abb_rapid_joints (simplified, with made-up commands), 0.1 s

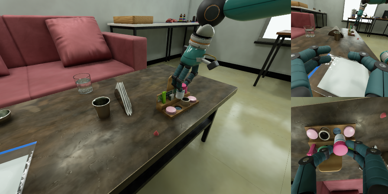R joints 6 80 11 120 67 -69 -57, 402 -440 128, 20 1 -98, 3 100 2, 25, tips 0 -21 146, 12 21 147, -12 22 147. L joints 80 63 -96 61 24 74 129, 524 197 118, 11 -99 -6, -99 -11 4, 34, tips 0 26 130, 12 -25 131, -12 -25 130. Torso joints 279. Base. Head -39 32. Camera 154 -57 340, 66 -54 -52, -63 -78 0
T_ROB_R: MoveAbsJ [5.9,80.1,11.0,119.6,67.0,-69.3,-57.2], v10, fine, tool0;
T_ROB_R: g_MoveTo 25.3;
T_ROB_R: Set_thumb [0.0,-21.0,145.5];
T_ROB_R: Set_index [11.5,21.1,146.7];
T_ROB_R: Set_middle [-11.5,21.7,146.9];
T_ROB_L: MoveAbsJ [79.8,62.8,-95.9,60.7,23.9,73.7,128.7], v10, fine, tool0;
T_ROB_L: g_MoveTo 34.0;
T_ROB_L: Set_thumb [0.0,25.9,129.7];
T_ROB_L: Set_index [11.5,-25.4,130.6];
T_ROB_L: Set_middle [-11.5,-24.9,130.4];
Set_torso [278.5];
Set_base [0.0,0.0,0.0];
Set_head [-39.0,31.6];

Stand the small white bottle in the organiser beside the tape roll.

T_ROB_R: MoveAbsJ [6.4,78.6,7.9,117.4,64.8,-67.1,-58.6], v200, fine, tool0;
T_ROB_R: g_MoveTo 10.5;
T_ROB_R: Set_thumb [0.0,-10.4,142.1];
T_ROB_R: Set_index [11.5,14.6,145.0];
T_ROB_R: Set_middle [-11.5,13.1,144.3];
T_ROB_L: g_MoveTo 34.4;
T_ROB_L: Set_thumb [0.0,25.8,129.7];
T_ROB_L: Set_index [11.5,-25.9,130.7];
T_ROB_L: Set_middle [-11.5,-25.0,130.3];
